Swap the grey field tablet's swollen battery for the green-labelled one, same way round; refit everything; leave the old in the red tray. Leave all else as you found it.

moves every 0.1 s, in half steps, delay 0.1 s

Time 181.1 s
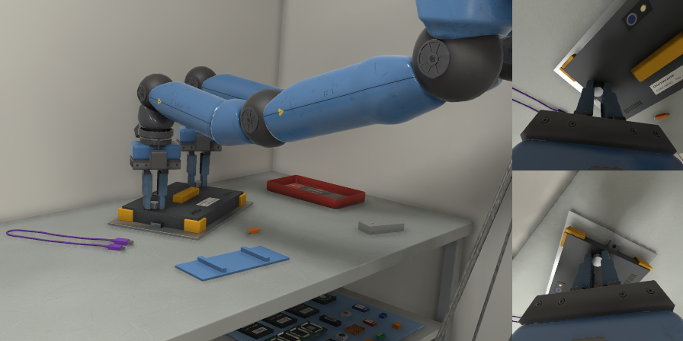C513 R474607666500600500596500529018e546550630 L456607617500600501596500529018e511549558

R502500501500592500500 L502500501498592499500
R502500499500608500500 L502500499500608500500
R502500499500610500500 L502500499500610500500
R502500499498610499500 L502500499500608500500
R502500499500610500500 L502500499500608500500
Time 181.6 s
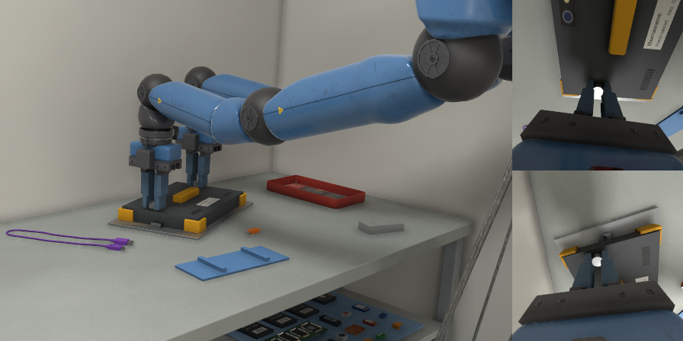C513 R474607666500600500585500447018e546550630 L457607617500600500585500447018e511548558

R502500499500610500500 L502500501500610500500
R502500499500610500500 L502498501500610500500
R502500499500610500500 L502498501500608500500
R502500499500610500500 L502498501500608500500
R502500499500608500500 L502498501500610500500
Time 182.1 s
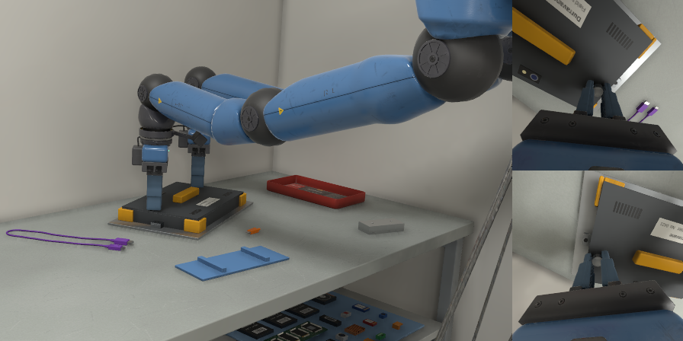C513 R474607666500600500488500401018e546550630 L457607617500600500489500401018e511548558

R502500499500608500500 L502498501500610500500
R502500499500610500500 L502498501500610500500
R502500499500610500500 L502498501500610500500
R502500499500610500500 L502498501500608500500
R502500499500610500500 L502498501500608500500
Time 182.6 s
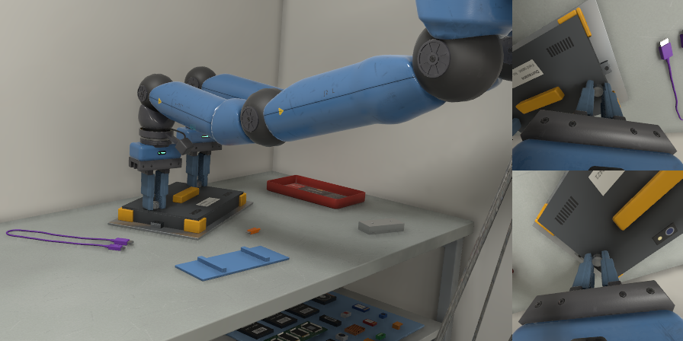C513 R474607666500600500409500459018e546550630 L457607617500600500409500459018e511548558

R502500499498608499500 L502498501500608500500
R502500499498610499500 L502498501500610500500
R502500499500610500500 L502498501500610500500
R502500499500608500500 L502498501500610500500
R502500499500608500500 L502498501500608500500
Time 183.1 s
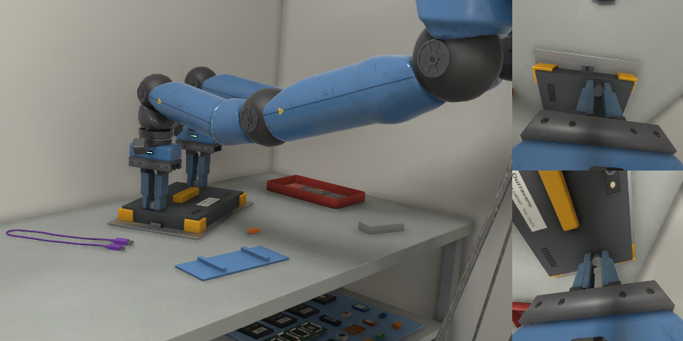C513 R474607666500600500418500557018e546550630 L456607617500600500418500557018e511548558

R502500499500610500510 L502498501500608500510
R502500499500610500500 L502498501500608500509
R502498499500602500500 L502498501500602500500
R500498500500562500500 L502498501500564500500
R500498500500514500500 L502498501500516500500
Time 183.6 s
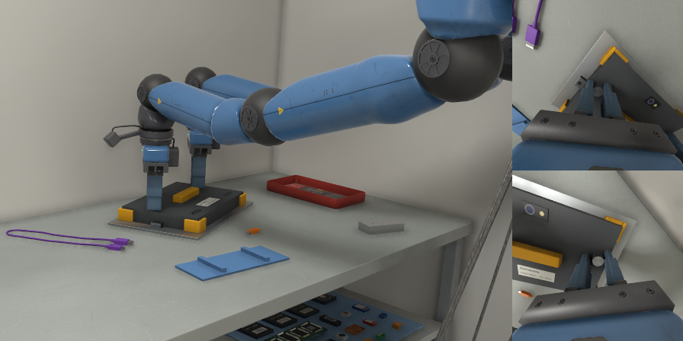C513 R474607666500600500490500599028e546551630 L457607617500600500489500599025e511548558

R500498500500458500500 L500498500500458500500
R500500500500414500500 L501500498500412500500
R500498500500394500500 L501500498500394500500
R500498500500390500500 L501500498500392500500
R500498500500390500500 L500498500500390500500
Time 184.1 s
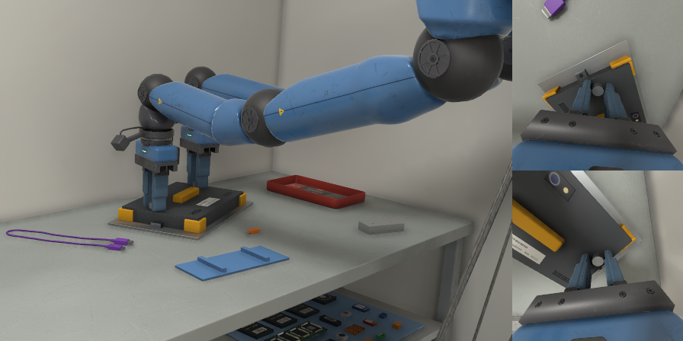C513 R474607666500600500428500569028e545550630 L457607617500600500428500569027e512549558

R502500501500392500500 L500500500500390500500
R502500501500392500500 L500500500500392500500
R500500500500392500500 L501500498500392500500
R500498500500390500500 L501498498500390500500
R501498498500390500500 L502498501500390500500
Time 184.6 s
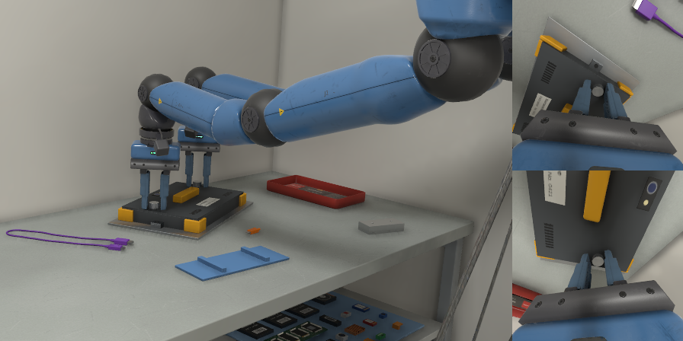C513 R474607666500600500401500484028e545550630 L457607617500600500401500483027e512549558

R501500498498392499500 L502498501500392500500
R500500500498392499500 L500500500500392500500
R502498501500390500500 L500500500500392500500
R502500501500390500500 L500498500500392500500
R501500498500392500500 L500498500500390500500
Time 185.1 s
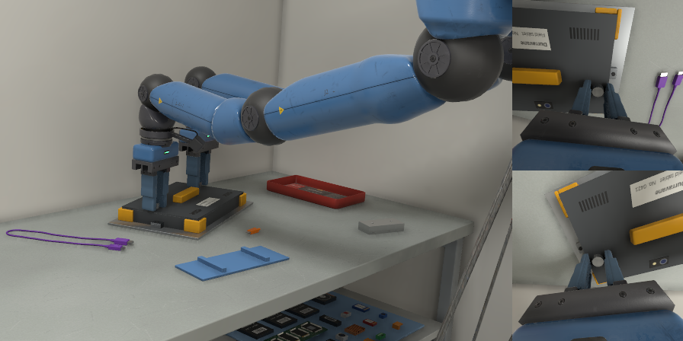C513 R474607666500600500463500407028e545550630 L457607617500600500463500407027e511548558

R500498500500392500500 L501498498500390500500
R500498500500392500500 L501498498500392500500
R500498500500390500500 L500500500500392500500
R501500498500390500500 L500500500502390501500
R501500498500392500500 L500500500502390501500
